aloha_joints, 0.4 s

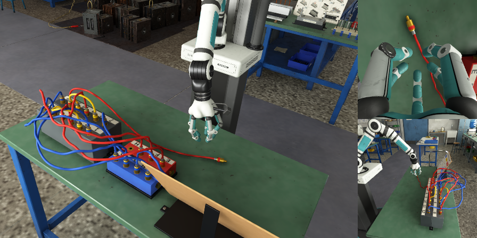R joints -25 33 105 18 34 66, 563 278 99, 6 22 -97, 58 -81 -14, 41, tips 0 -29 146, 27 -9 147, 17 23 147, -17 23 147, -27 -9 147. Torso joints 701. Base. Camera 1390 678 798, -70 -44 -57, -57 82 6
[-0.434, 0.580, 1.829, 0.312, 0.592, 1.149, 0.26, 0.000, -0.029, 0.146, 0.027, -0.009, 0.147, 0.017, 0.023, 0.147, -0.017, 0.023, 0.147, -0.027, -0.009, 0.147, 0.701, 0.000, 0.000, 0.000]

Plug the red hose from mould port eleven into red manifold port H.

[-0.555, 0.764, 1.584, 0.206, 0.759, 1.632, 0.26, 0.000, -0.030, 0.147, 0.027, -0.009, 0.147, 0.017, 0.023, 0.147, -0.017, 0.023, 0.147, -0.027, -0.009, 0.147, 0.702, 0.000, 0.000, 0.000]
